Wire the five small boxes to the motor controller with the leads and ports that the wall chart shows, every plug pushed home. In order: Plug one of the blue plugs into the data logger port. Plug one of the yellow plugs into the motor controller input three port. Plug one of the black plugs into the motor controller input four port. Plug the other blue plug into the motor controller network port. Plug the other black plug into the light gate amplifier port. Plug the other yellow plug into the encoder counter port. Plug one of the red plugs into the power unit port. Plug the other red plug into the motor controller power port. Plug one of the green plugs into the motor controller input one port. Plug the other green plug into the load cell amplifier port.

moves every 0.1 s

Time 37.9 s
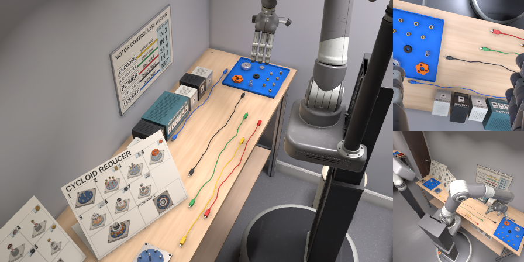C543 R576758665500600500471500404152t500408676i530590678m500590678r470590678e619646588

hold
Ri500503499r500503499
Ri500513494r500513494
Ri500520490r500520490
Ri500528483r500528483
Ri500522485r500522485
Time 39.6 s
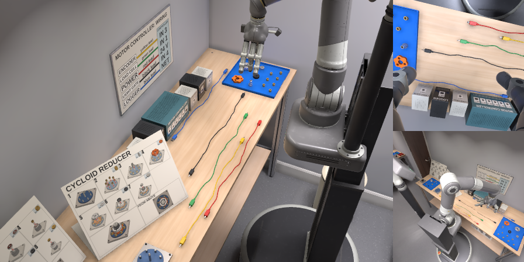C543 R561757641500600501471501404117t500426676i530622660m500566678r470622660e612641573

R474498457t500507500m500488500
R477498462t500507500m500488500
R482499471t500508500m500488500
R489499483t500509500m500488500
Rt500509500m500488500
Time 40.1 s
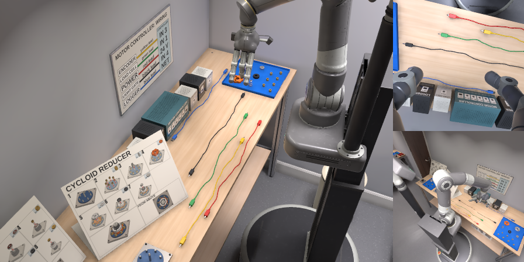C543 R551757626500600501471501404089t500436676i530622660m500548678r470622660e608640561

R500500499t500510499m500488500
Rt500510500m500488500
Rt500510500m500488500
Rt500509500m500488500
Rt500511500m500488500
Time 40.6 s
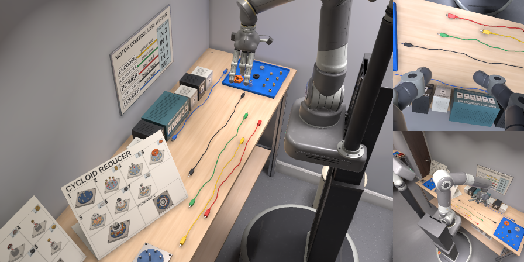C543 R551757626500600500471500404058t500449676i530622660m500531678r470622660e608640561

Rt500512500m500494500
Rt500512500m500495500
Rt500512500m500496500
Rt500512500
Rt500513500
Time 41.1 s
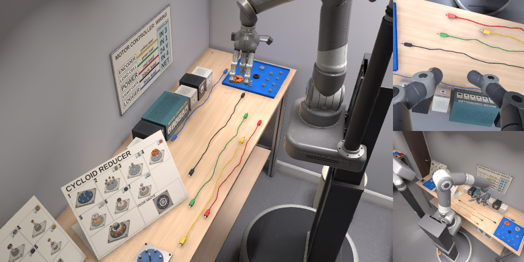C543 R551757626500600500471500404035t500464676i530622660m500523678r470622660e608640561

Rt500502499m500497499
Rt500507498i500501499m500488496r500501499
Rt500505500i500503497m500501500r500503497
R500500501t500507499i500501499m500494498r500501499
R501501502501500500500t500499501i500503497m500506502r500503497
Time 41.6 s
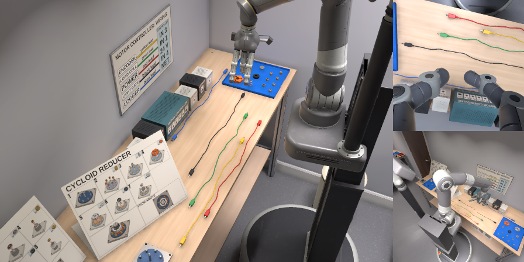C543 R551757626500600500471500404019t500475675i530621660m500517676r470621660e609640561

R503501504502500499500t500501500i500505496r500505496
R504501506503500499500
R505502508504500499500i500504496r500504496
R506503510505500498500i500501499r500501499
R507502511505499498500
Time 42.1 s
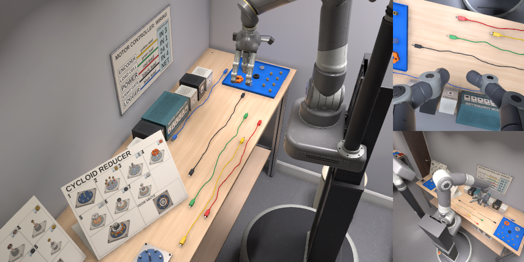C543 R554758630503600507471508404024t500475675i530625657m500522678r470625657e609640561

R508502513506499498500
R509502514507499498500
R509502515508499498500
R509502517509499498500
R509501518510498498500
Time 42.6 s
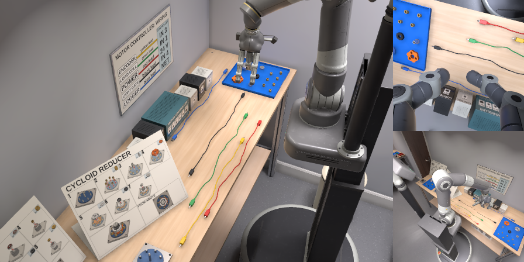C543 R559759639506598521474522406024t500475675i530625657m500522678r470625657e608640560

R509501518510497499500
R508500518510497499500
R507498520511496499500
R506498520511496499500e503500496
R505498518511495500500e504500497
